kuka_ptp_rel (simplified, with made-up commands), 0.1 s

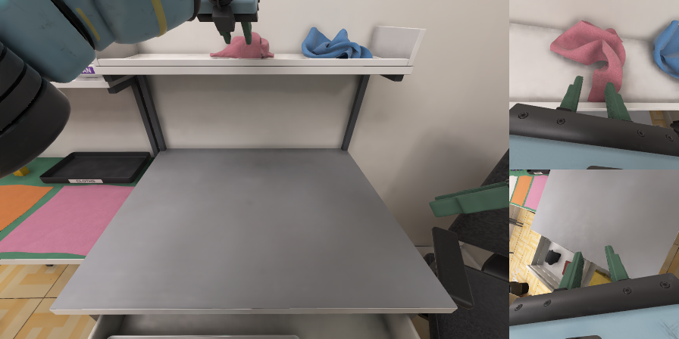R joints 135 84 -76 128 115 -64 16, 450 -264 329, 37 60 -71, 57 -75 -34, 36. L joints 149 -3 -76 31 69 -69 26, 788 36 504, 78 -13 -61, -17 -99 0, 36. Torso joints 263. Base. Head 0 36. Camera 245 0 538, 81 0 -59, 0 -100 0

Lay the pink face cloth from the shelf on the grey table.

L: PTP_REL {A1 -0.38, A2 -1.48, A3 0.26, A4 -3.08, A5 0.04, A6 1.11, A7 -1.56}
